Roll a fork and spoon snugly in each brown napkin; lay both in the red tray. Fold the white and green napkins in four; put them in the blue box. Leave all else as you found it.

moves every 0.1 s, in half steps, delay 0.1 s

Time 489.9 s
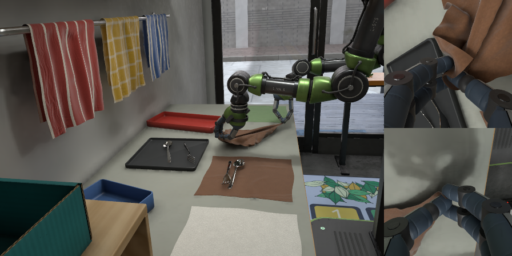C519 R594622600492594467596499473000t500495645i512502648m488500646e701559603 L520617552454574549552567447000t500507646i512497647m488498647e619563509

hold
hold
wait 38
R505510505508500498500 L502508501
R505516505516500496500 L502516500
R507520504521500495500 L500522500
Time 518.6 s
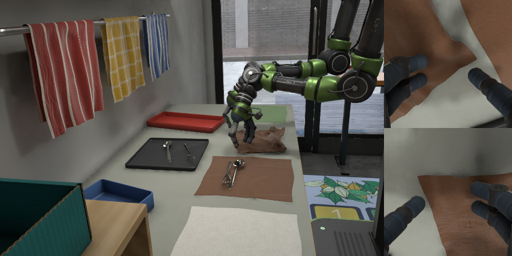C519 R543622594500600500599500483050t500466646i512532647m488533647e647564606 L540621542500600500425500434044t500531646i512470646m488470647e627565510

R502522501 L508528498
R503522503 L508528498
R503522503 L506526499
L504518501
R502510501
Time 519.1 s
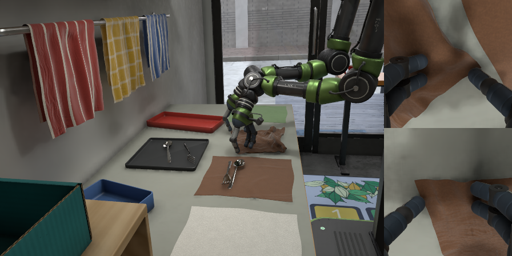C519 R543626594500600500599500483050t500466646i512532647m488533647e646564606 L540626541500600500425500434044t500531646i512470646m488470647e627565509

hold
Ri500501500
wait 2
Rt500505500i500495500m500494500 Lt500495500i500505500m500505500
hold
Rt500505500i500495500 Lt500495500
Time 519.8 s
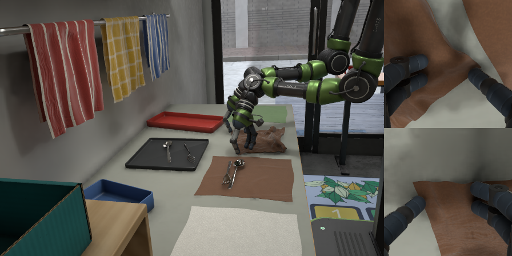C519 R543627594500600500599500483047t500468646i512531647m488532647e646564606 L541627541500600500425500434041t500530646i512472646m488471647e627565509

Rt500505500i500495500m500494500 Lt500495500i500505500m500505500
Rt500505500i500495500m500494500 Lt500495500i500505500m500505500
Rt500505500i500495500m500494500 Lt500494500m500505500
Rt500505500i500494500m500494500 L502506501500500498500t500494500i500505500m500505500
Rt500505500i500494500m500494500 Lt500494500i500505500m500505500
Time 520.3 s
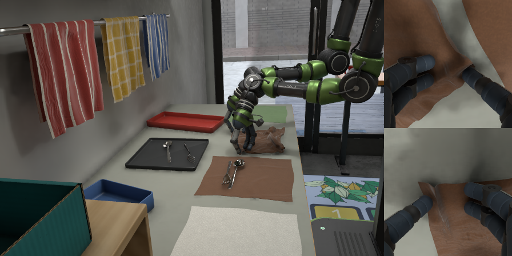C519 R543627593500600500599500483033t500475646i512525647m488524647e646564606 L541627541500600500425500434029t500524646i512478646m488478647e627565509

Rt500505500i500494500m500494500 Lt500494500m500505500
Rt500505500i500494500m500494500 Lt500494500i500505500m500505500
Rt500505500i500494500m500494500 L505506503t500494499i500505500m500505500
Rt500505500i500494500m500494500 Lt500493499m500505500
Rt500505500i500494500m500494500 Li500505500m500505500
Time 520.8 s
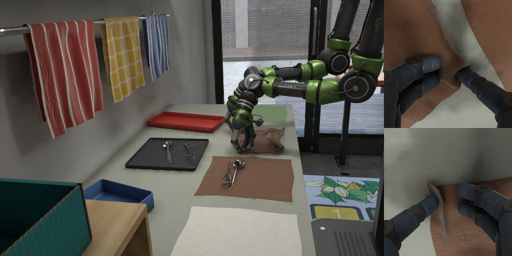C519 R543627593500600500599500483018t500482646i512517647m488517647e646564606 L540627541500600500425500434017t500519646i512485646m488485647e627565509

Rt500505500i500494500m500493500 Lt500495500i500505500m500505500
Rt500505500i500494500m500493500 Lt500495500i500505500m500505500
Rt500505500i500494500m500493500 Li500505500m500505500
Rt500506500i500494500m500493499 Lt500495500i500505500m500505500
Rt500506500i500494500m500493499 Lt500495500i500505500m500505500
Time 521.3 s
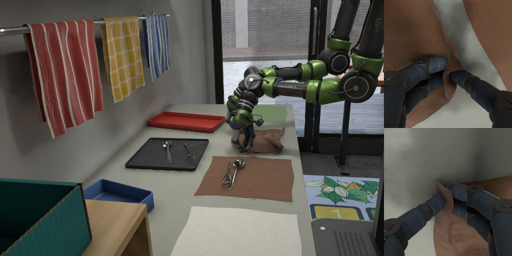C519 R543627594500600500599500483005t500489646i512510647m488510647e646564606 L541627541500600500425500434005t500512645i512490647m488489647e627565509

Rt500506499i500494499m500493499 Lt500495500i500505500m500505500
Rt500506499i500493499 Lt500495500i500505500m500506500
Rt500503499i500497499m500498499 Lt500495500i500506500m500506500
Rt500508496i500493497m500494497 Lt500494500m500506500
Rt500514493i500488495m500488495 Lt500495498i500505498m500505498
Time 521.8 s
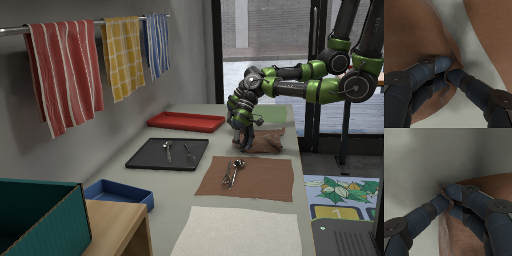C519 R543627593500600500599500483000t500493646i512506648m488506648e646564606 L541627541500600500425500434000t500507647i512495648m488494648e627565509

Rt500518491i500485493m500485493 Lt500487494i500511495m500511495
Lt500481490i500516492m500516492
Lt500480490i500517492m500516492
Rt500517491 Lt500481490
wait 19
R501494504500502502500 L500498502500506502500
R501478506501504504500 L497482505499516504500
R502462508502506508500 L494464508500524508500
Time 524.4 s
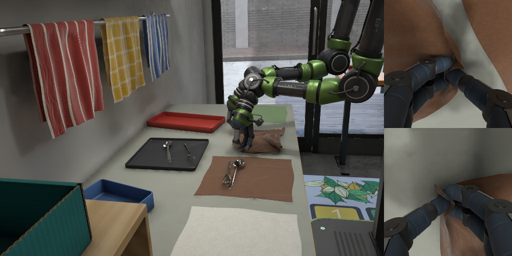C519 R543627594500600500599501483000t500494646i512505647m488505647e646564606 L541627541500600500424500435000t500506646i512496648m488495647e627565509

R504452509500506508500 L494452510500528510500
R507450511500506510500 L494448510500530510500
R507448511502506510500 L492448508500530510500
R504450509502508510500 L490448509500530510500
R502450510502508510500 L490450509500530510500
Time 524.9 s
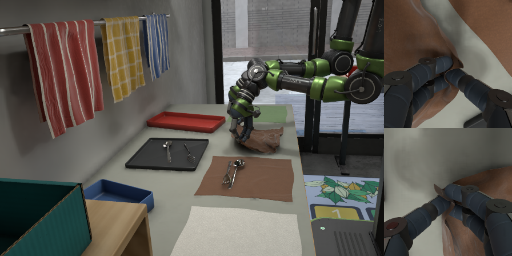C519 R543617595493600501597507478000t500494645i512505647m488505647e650565607 L538617542493600501412495452000t500506646i512496648m488495647e631565507

R502450510502508508500 L490450511500530510500
R504450509502506508500 L492450508500530510500
R504458507502506508500 L494458508500524508500
hold
R503490503
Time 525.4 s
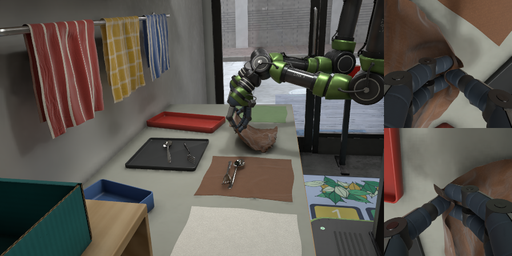C519 R543607597487599503596513474000t500494645i512505647m488505647e653565607 L536607544487599503405489470000t500506646i512496648m488495647e633566505

hold
hold
hold
L502500501
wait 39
R497482507499500504500 L495482505499506504500
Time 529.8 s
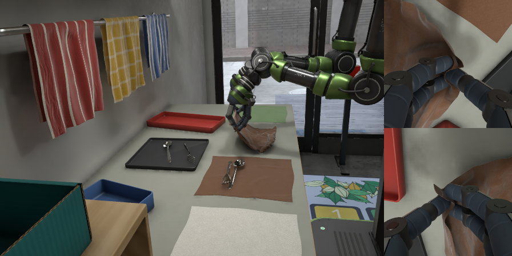C519 R543606597487599504595514473000t500494645i512505647m488505647e653565607 L536606544487599503405488472000t500506646i512496648m488496647e633566505

R495462512500502510500 L488462509498512511500
R491448514501504514500 L480448513499516515500
R491444514501506514500 L478444513499516515500
R489442515501506514500 L478442513499516515500
R489442515503504514500 L478442511499516515500
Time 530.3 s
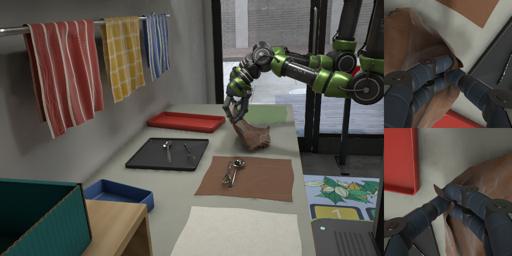C519 R541597599479598504593521471000t500494645i512505647m488505647e654565607 L532598546480598504404481480000t500506646i512496648m488496647e633566505

R489442515503504514500 L478442511500516516500
R489440515503504514500 L478440511500516516500
R489440515501504514500 L478440513500516516500
R491442514501504514500 L480440513499516515500
R493444514501504514500 L484442512499514515500
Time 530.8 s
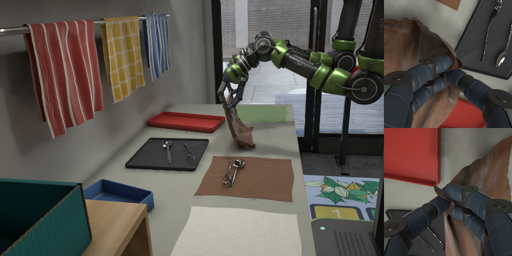C519 R538585601470595507590531469000t500494645i512505647m488505647e653565607 L527585548470595507405470491000t500506646i512496648m488496647e632565506

R495444512503504514500 L488444509499510513500
R495444512503504514500 L490446509499508513500
R496444511503502512500 L492446508499508513500
R496446511501502512500 L494444508499508513500
R496446511501502512500 L494444508499506513500
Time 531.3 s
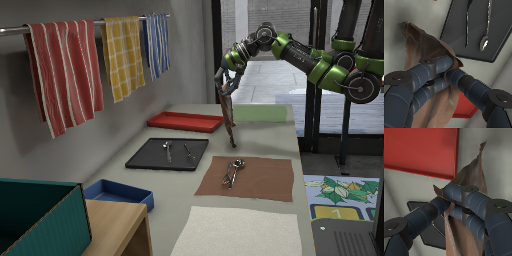C519 R537573603461592509586539467000t500494645i512505647m488505647e652565607 L524573549462592509408462498000t500506646i512496648m488496647e630565507

R495444512501502512500 L494444508499506513500
R495444512503502512500 L492446508499506513500
R496444511503502512500 L491446506499506515500
R496450511503502512500 L493448506499506513500
R500464508 L497462505
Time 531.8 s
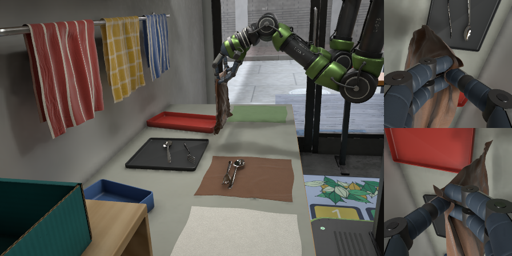C519 R535561605454588511582547467000t500494645i512505647m488505647e650564607 L522561550454588511412453502000t500506646i512496648m488496647e627565509

L499480504
R501494506 L501494504500502502500
hold
hold
hold
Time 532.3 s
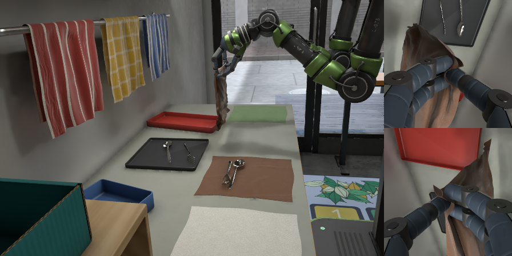C519 R534557605452587512580549467000t500494645i512505647m488505647e649564607 L521557551452587512413451504000t500506646i512496648m488496647e626565510

hold
hold
hold
hold
hold
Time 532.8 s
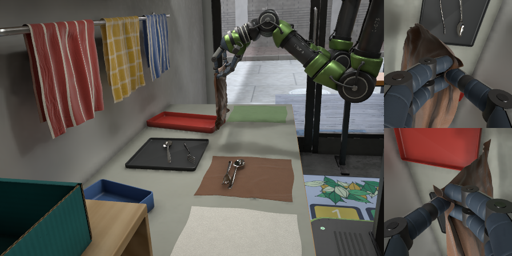C519 R534557605452587512580549467000t500494645i512505647m488505647e649564607 L521557551451587512413451504000t500506646i512496648m488496647e626565510

hold
hold
hold
hold
hold
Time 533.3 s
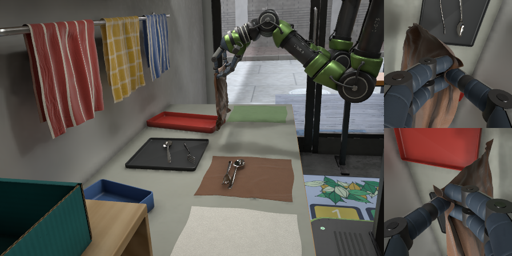C519 R534557605452587512580549467000t500494645i512505647m488505647e649564607 L521557551451587512413451504000t500506646i512496648m488496647e626565510

hold
hold
hold
hold
hold
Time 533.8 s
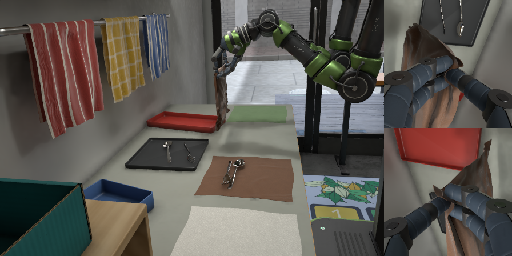C519 R534557605452587512580549467000t500494645i512505647m488505647e649564607 L521557551451587512413451504000t500506646i512496648m488496647e626565510

hold
hold
hold
hold
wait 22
R505522503 L504522499498500499500
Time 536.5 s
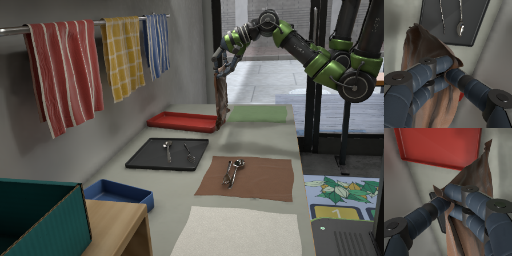C519 R534557605452587512580549467000t500494645i512505647m488505647e649564607 L521557551451587512413451504000t500506646i512496648m488496647e626565510

R505540503498500499500 L504542499
R507556503499500496500 L506558499497502497500
R507560504499500496500 L506562499497502497500
R507564504499500494500 L506564499497502495500
R505564505 L506564499497502495500
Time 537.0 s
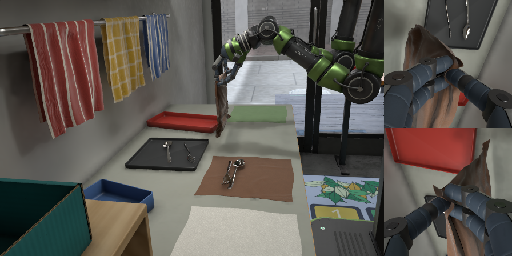C519 R535565605453588511581548467000t500494645i512505647m488505647e652565607 L521566551453588512412452506000t500506646i512496648m488496647e629565508

R507564504499500494500 L504564499497502495500
R509564504 L507564496497502495500
R518564500498500492500 L517564494496502493500
R532564497498500490500 L531564493496500491500
R542564496497500488500 L541564490497500488500
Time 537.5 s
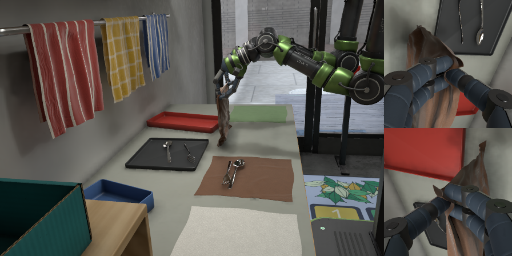C519 R537578605457590510583544466000t500494645i512505647m488505647e657565608 L523578550457590511410456508000t500506646i512496648m488496647e633566505

R546562495497502486500 L545564489497500486500
R546564495497500486500 L547564489497500486500
R546564493497500486500 L547564489495500487500
R546564493497500486500 L547566489495500487500
R546564495497500486500 L547564491495498487500
